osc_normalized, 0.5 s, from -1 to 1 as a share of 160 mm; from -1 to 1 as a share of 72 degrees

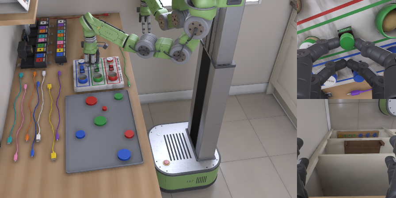R 187 -543 -4, 0 0 -100, 0 100 0, 126, tips 18 -74 147, 18 74 147, -18 74 147, -18 -74 147. L 552 -48 68, 0 0 -100, 34 94 0, 16, tips 18 17 146, 18 -16 146, -18 -6 143, -18 8 143. Base. Camera 551 1483 1157, -15 -74 -66, -98 17 3

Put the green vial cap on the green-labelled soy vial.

[0.000, 0.000, 0.000, 0.000, 0.000, 0.000, -1.00, 0.000, 0.000, 0.000, 0.000, 0.000, 0.000, 0.000, 0.000, 0.000, 0.000, 0.000, 0.000, -0.076, -0.069, 0.000, 0.003, 0.004, -0.707, 0.97, 0.000, 0.000, 0.000, 0.000, 0.000, 0.000, 0.000, 0.000, 0.000, 0.000, 0.000, 0.000, 0.000, 0.000, 0.000]
